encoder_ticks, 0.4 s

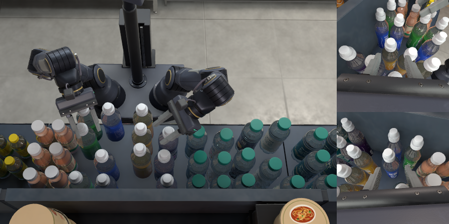R joints -4 20 66 45 125 -95 13, 475 -100 1519, 66 28 -70, 39 -92 0, 52. L joints 3 30 73 25 150 -105 -31, 480 120 1520, 30 -72 -63, -92 -39 0, 53. Torso joints 587. Base. Camera 915 130 2553, -44 1 -90, 0 100 1
2006,2280,2800,2563,3474,965,2201,52,2087,2388,2877,2333,3753,853,1693,53,587,0,0,2048

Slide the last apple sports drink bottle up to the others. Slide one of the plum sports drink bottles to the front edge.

2028,2365,2792,2434,3449,1024,2057,52,2164,2371,2969,2326,3729,768,1669,53,587,0,0,2048
